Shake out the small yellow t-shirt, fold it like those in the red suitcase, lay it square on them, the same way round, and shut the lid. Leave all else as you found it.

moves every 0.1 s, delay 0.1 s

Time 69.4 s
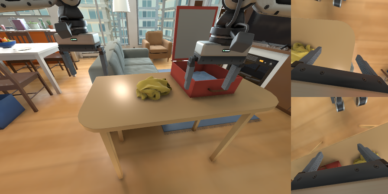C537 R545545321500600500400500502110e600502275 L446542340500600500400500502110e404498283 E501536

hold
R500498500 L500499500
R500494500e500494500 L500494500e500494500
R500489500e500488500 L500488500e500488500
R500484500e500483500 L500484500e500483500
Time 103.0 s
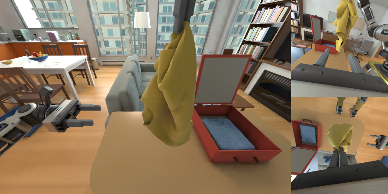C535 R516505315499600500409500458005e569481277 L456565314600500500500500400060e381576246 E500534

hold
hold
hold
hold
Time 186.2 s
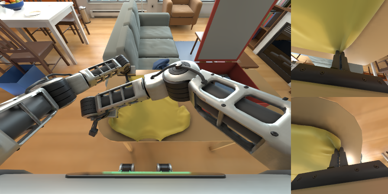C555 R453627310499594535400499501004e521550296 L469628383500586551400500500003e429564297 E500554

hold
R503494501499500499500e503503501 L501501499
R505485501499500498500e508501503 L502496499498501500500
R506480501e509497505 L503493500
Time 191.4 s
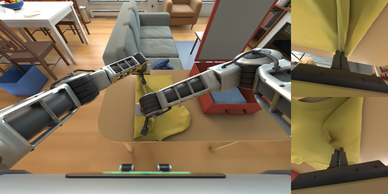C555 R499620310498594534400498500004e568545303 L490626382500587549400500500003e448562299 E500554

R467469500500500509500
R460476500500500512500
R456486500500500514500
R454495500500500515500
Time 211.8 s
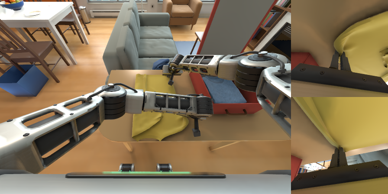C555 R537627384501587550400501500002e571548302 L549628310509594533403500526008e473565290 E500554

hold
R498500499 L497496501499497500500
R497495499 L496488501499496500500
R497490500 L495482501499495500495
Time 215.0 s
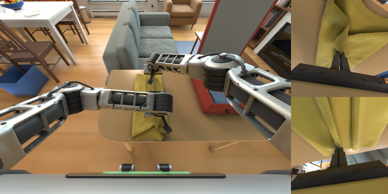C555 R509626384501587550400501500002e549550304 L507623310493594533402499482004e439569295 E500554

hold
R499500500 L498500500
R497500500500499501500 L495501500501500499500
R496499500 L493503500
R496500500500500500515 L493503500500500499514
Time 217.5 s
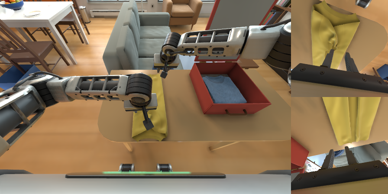C555 R525597360499592540400500499034e582528301 L493604304500598520400500495036e422560297 E500554

R528483476494500500500 L502490495494504500500
R526484478495500500500 L502491496495504500500
R516490487497500500500 L501494497
R505497496 L500498499499501500500
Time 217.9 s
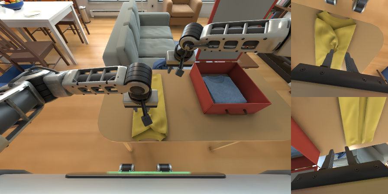C555 R534591353499594535400499499034e593524295 L493600302500599515400500500036e422558298 E500554

hold
hold
R500500500 L509508502499500501492
L517515504498499502484
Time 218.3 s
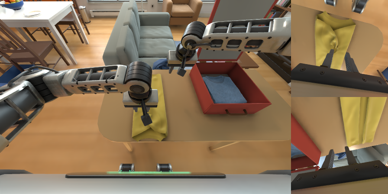C555 R534591353499594534400500499034e593524295 L495602303500599514400500500032e424558298 E500554

L521518506498499502500
L520517506498500502492
L520517505498500502500
L520517505498500502495
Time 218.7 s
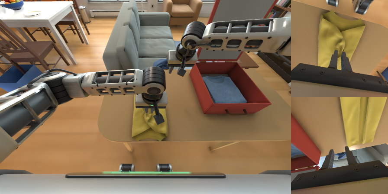C555 R534591353499594534400500499034e593524295 L504609305496599510400496499012e434561299 E500554

L520517505497500502500
L519517505
L511517503499500501500
L503516502
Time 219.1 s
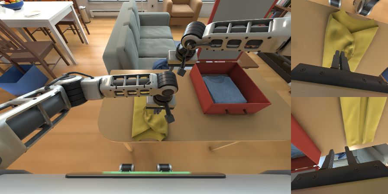C555 R534591353499594534400500499034e593524295 L511617307494600507400494500004e442564298 E500554

L500516501
L500515501
L500516501
L500515501
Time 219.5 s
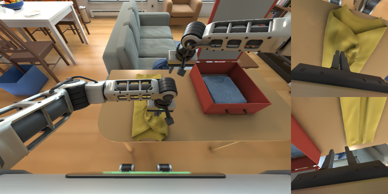C555 R534591353499594534400500499034e593524295 L511624307493600507400493500004e443566296 E500554

L500509501
hold
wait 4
L500501500
hold
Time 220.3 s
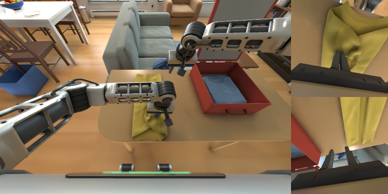C555 R534591353499594534400500499034e593524295 L511626308494600507400494500004e443567296 E500554

L500501500
L500501500
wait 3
L500501500
L500503500
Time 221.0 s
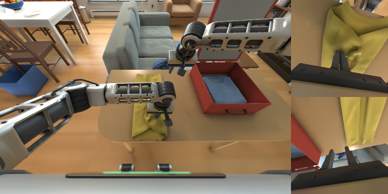C555 R534591353499594534400500499034e593524295 L511627308494600507400494500004e443568296 E500554

L499502500500501499510
L496501500
L494501501500500500519
L494502500
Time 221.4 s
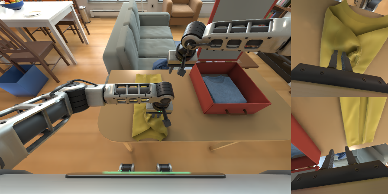C555 R534591353499594534400500499034e593524295 L510627308494600507400494500024e441568296 E500554

L494502500500500500509
L494502500
L494502500500500501510
L494502500
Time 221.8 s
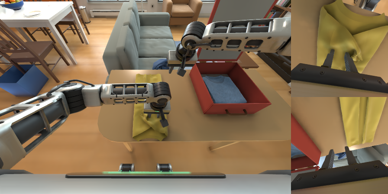C555 R534591353499594534400500499034e593524295 L507627308495600507400495500043e439568296 E500554

L493502500500500500510
L493502500
L493502500500500501510
L493502500
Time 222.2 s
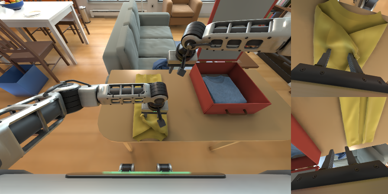C555 R534591353499594534400500499034e593524295 L505627308495600507400495501063e436568295 E500554

L493502501500500501509
L493502501
L493502500500499501510
L493502500
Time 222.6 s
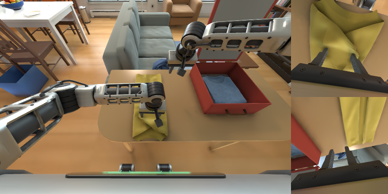C555 R534591353499594534400500499034e593524295 L503627308495600507400495500082e434568295 E500554

L493502500500500501510
L493502500
L493503500500500501510
L493502500
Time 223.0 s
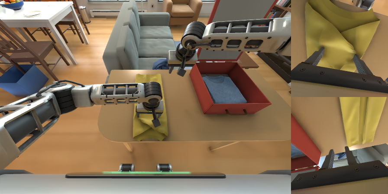C555 R534591353499594534400500499034e593524295 L500627308496600507400496500102e431568295 E500554

L494502500
hold
hold
hold
R505500493498505500500 L498494500499500502492
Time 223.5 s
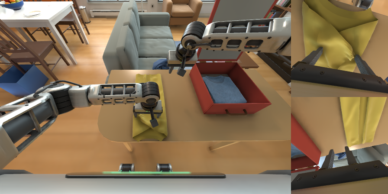C555 R534591353499594534400500499034e593524295 L499627308496600507400496500102e430568295 E500554

R510500486497510500500 L497486500499500503490
R512500484496512500500 L498481501500500502490
R512500484496512500500 L499480500500500501488
R511500484496512500500 L498481501
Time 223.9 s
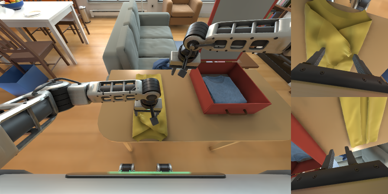C555 R538591346504596529401500516034e596523293 L498620308493600507400493500080e430565296 E500554

R510500483496512500500 L497482499500501501495
R505502481496512501500 L493487496499506501500
R500504480497513502500 L490492494498511500496
R497506480497513502500 L488495493498514500500
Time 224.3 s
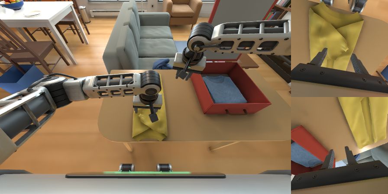C555 R541592338508597523406499534034e598524291 L495614306493600506401493509071e427563297 E500554

R497506480497513502500 L488495492498515499496
R497505479497513502500 L487495491498515499500
R497505479497513502500 L487495492498515500495
R497505480497513502500e500499500 L488495492498514500500e486491500
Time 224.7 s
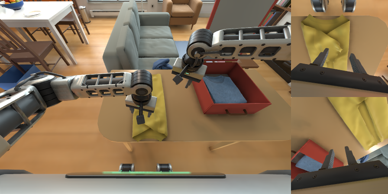C555 R540594330508598518413498550034e599525291 L490612303495600505404494529062e420560296 E500554

R497505480497513502500 L488495492498514499496
R496505480497513502500 L487495492498515499500
R497505479497513501500 L487495492498515500496
R497505479497513502500 L488495492498514500500
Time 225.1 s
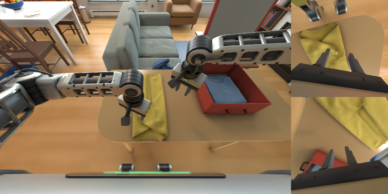C555 R538596321509599512425499566034e599525291 L485610300497600503413496550054e414557295 E500554

R496505479497513502500 L488495491498514500496
R496505480497513502500 L488495491498515499500
R495505480497512502500 L488495492498515499500
R493507481498512504500 L494499493499514498500
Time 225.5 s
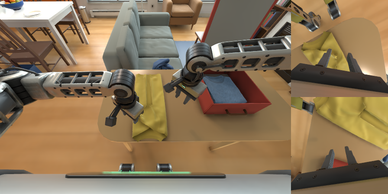C555 R537598312508600506440500580034e600528290 L480607296499600501426499568050e408555293 E500554

R490510482498512505500 L501504494501514497496
R488511483498511506500 L504506494502514496500
R487511483498511507500 L505506494501514495500
R487511484498511507500 L505506493501515495500
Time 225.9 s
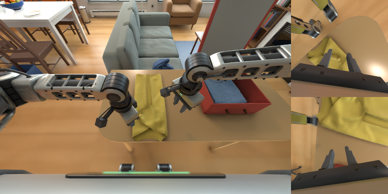C555 R532603304500600502455498589034e601532289 L480609293504600502443501582046e405555291 E500554

R488511484498511506500 L504506493502515495496
R488510483498511506500 L504506494502515495500
R488510483498511507500 L504506493501514495500
R487511484498511507500 L505506494502514496500
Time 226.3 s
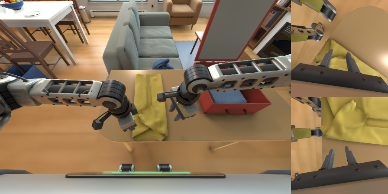C555 R527607297491600500471497596034e602537288 L482611290512599502463502593042e403556289 E500554

R487511484498512506500 L505506494502514496496
R487510483498511506500 L504505493501515495500
R488510483498511506500e501510497 L504505493501515495500
R488510484498511507500 L504506493502514495500
